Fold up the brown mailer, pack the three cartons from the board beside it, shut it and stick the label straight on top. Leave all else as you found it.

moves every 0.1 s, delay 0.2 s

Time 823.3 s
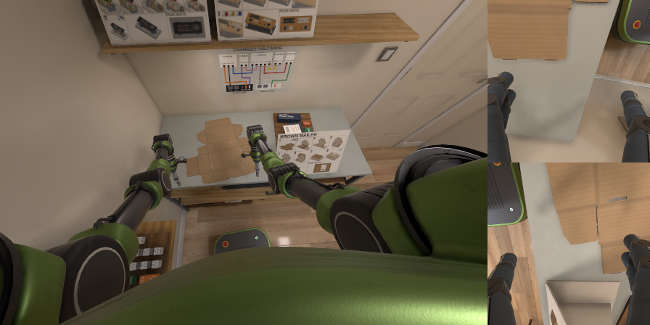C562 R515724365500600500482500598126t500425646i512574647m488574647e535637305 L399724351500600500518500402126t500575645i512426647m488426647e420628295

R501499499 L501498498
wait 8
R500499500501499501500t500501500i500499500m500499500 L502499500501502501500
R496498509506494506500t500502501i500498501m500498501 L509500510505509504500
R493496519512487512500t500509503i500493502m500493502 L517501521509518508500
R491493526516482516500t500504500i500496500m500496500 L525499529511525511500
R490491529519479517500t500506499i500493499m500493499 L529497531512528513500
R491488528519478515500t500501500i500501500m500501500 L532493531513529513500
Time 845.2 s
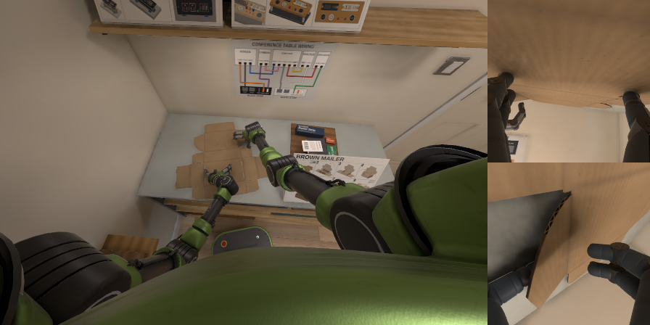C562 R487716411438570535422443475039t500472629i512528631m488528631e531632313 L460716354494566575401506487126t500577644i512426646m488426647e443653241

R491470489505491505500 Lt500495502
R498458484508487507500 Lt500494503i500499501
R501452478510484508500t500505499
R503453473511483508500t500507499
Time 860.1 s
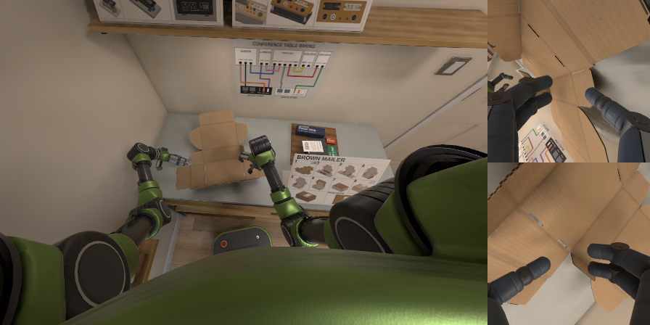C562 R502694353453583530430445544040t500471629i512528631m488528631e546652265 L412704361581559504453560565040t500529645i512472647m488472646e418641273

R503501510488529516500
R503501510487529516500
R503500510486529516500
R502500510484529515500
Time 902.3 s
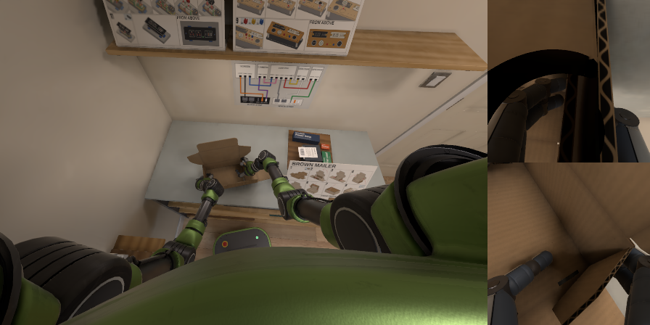C562 R489733367436563544528466590054t500472643i512543646m488543647e543648286 L438733349489574566402504479006t500511645i512490645m488487644e441653242

L500521497506501507500
L500522497507501507500
L500523496
hold
Li500503499
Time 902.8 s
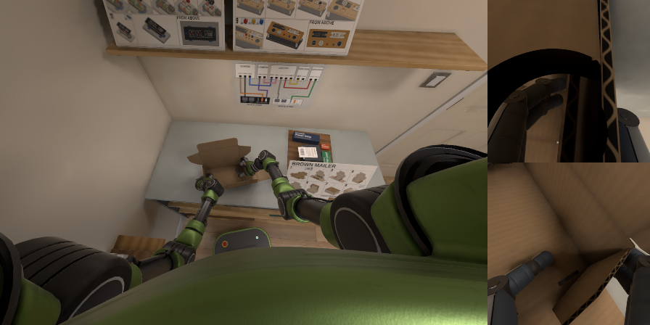C562 R489733367436563544528466590054t500472643i512544646m488543647e543648287 L438733349489573568403506478006t500512645i512490645m488487645e441653242

hold
L500524495
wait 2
L500519496500503509500t500486494i500507497m500504498
L500513496497503509500t500479489i500513494m500510496
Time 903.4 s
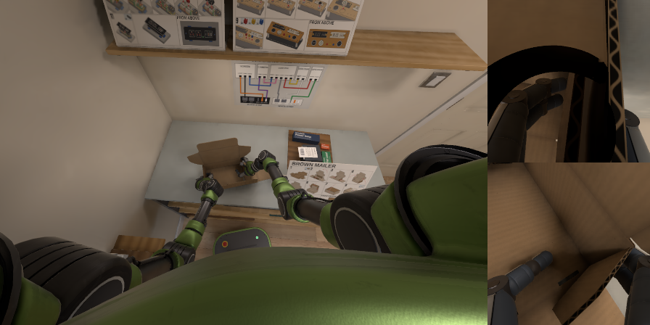C562 R489733367436563544528466590055t500472643i512544646m488543647e543648287 L438733350490572568403508477006t500512645i512490645m488487645e441653242

L500509496496503508500
L500504497499501505500t500479489i500514494m500509497
L500504497501499502500
hold
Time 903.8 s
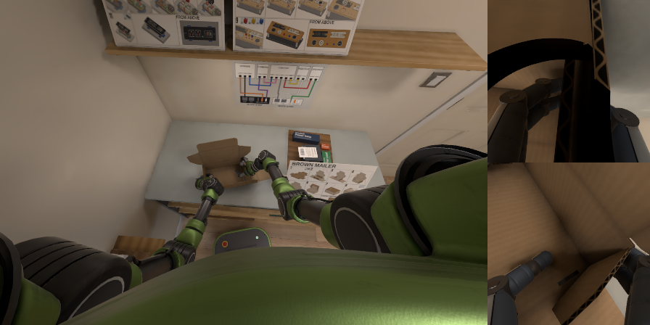C562 R488733366436563543527466590055t500471643i512543646m488543647e543648285 L438733348489576564402501481004t500511644i512490645m488490643e442653241

L501504498
hold
hold
L501507497502499501500t500483492i500512495m500506497
L501510497504499501500t500485493i500510496m500504498
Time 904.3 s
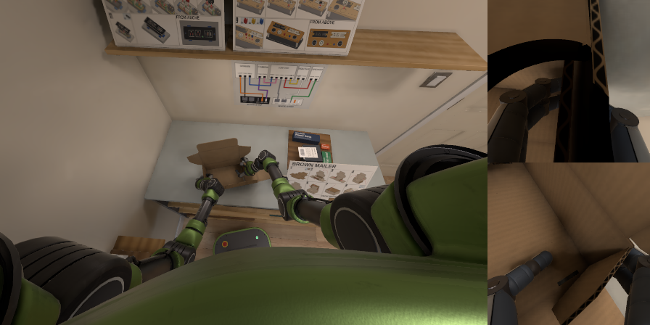C562 R489733366436563543527466590054t500471643i512543646m488543647e543648285 L438733348488576564402501481004t500510644i512490645m488489644e442653241

L501512497505499502500t500487495i500509497m500502499
L500515497505499502500t500488495i500507497m500501499
L500517497506499502500t500489496i500507498m500501500
L500519497507499503500t500490496i500506498m500501500
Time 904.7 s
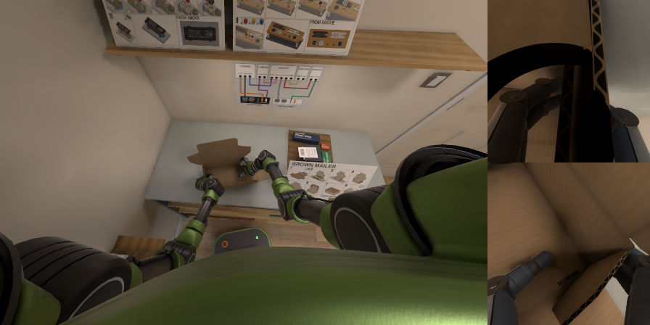C562 R489733366436563543528466590054t500471643i512543646m488543647e543648285 L438733348488575565402501481005t500511645i512490645m488489644e442653241

Lm500500501
Lt500490496
Li500505499
Lt500491496
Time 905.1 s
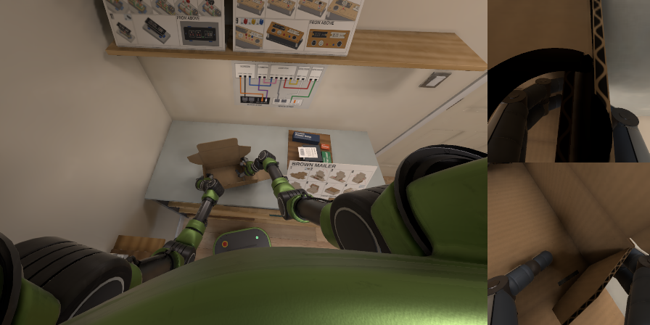C562 R488733367436563544528466590054t500472643i512543646m488543647e543648286 L438733349489574566402503480005t500511645i512490645m488488644e441653242

Lm500500499
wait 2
L500521496506500506500
L500522496507500506500
L500523496
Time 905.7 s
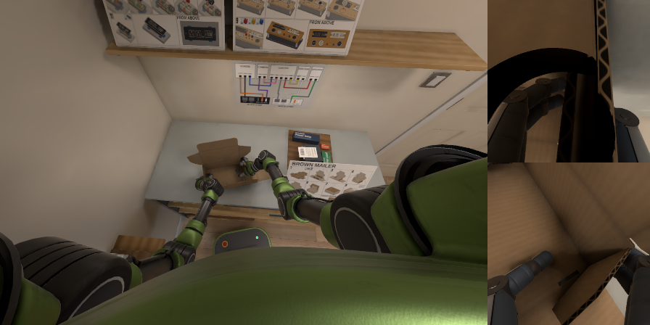C562 R489733367436563543528466590054t500472643i512543646m488543647e543648286 L438733349489574566402504480005t500511645i512490645m488488644e441653242

Li500504498
hold
hold
L500518495501503510500t500488496i500506498m500502500
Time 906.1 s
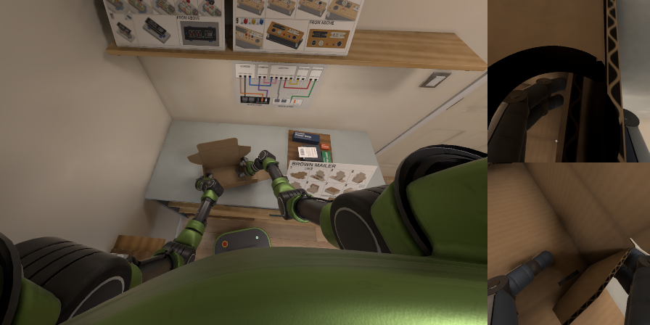C562 R489733367436563544528466590054t500472643i512544646m488543647e543648287 L438733350490572568403508477006t500512645i512490645m488488644e441653242

L500513496498503509500t500482491i500511495m500507497
L500509496496503508500t500478489i500514494m500510496
L500505497498501505500i500515493m500510496
L501504497501499502500
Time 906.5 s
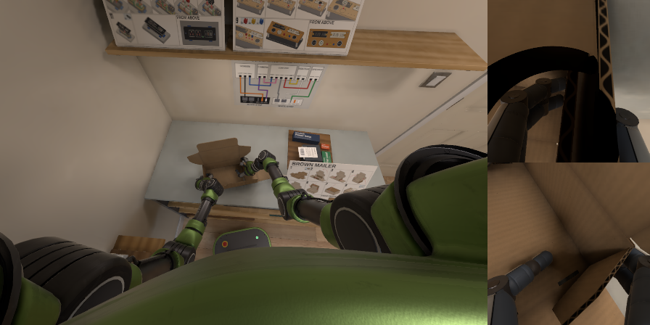C562 R489733366436563543527466590055t500472643i512544646m488543647e543648286 L438733349489576565402503480004t500511644i512490645m488489644e442653242

L501504497
Lt500479489
hold
hold
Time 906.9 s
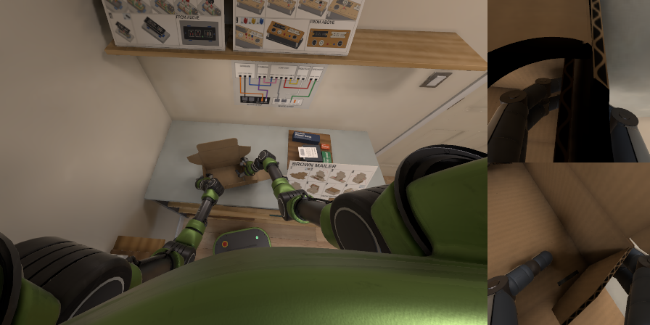C562 R489733366436563543527466590054t500471643i512543646m488543647e543648285 L438733348488576564402501481004t500510644i512490645m488489644e442653241

L501507497502499502500t500482492i500513495m500506498
L501510497503499502500t500485493i500511496m500504498
L501513497505499502500t500487494i500509497m500503499
L501515497505499502500t500488494i500508497m500502499
L500517497506499502500t500489495
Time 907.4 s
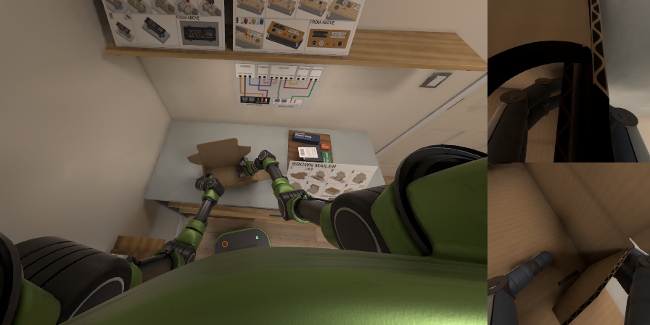C562 R489733366436563543527466590054t500471643i512543646m488543647e543648285 L438733348488575565402501481004t500510645i512490645m488489644e442653241

L500519497507499502500i500507498m500501500
L500519496t500489496i500506498
Lt500490496m500500501
L500519496506499504500i500505498
